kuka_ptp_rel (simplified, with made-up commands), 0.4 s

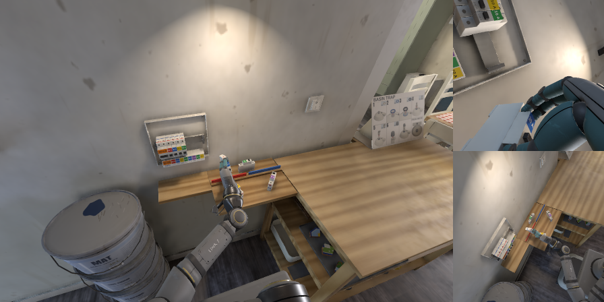R joints -82 100 -75 137 43 -49 52, 537 -26 1014, 87 -36 -32, 41 19 89, 40, tips 13 12 104, 17 65 105, 3 65 105. Torso joints 542. Base. Head -17 38. Camera 22 134 1527, 75 -23 -62, -29 -96 0

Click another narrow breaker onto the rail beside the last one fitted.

PTP_REL {A1 -6.02, A2 -3.84, A3 -0.28, A4 -11.33, A5 31.79, A6 0.89, A7 -30.02}
GRIP(25.9)
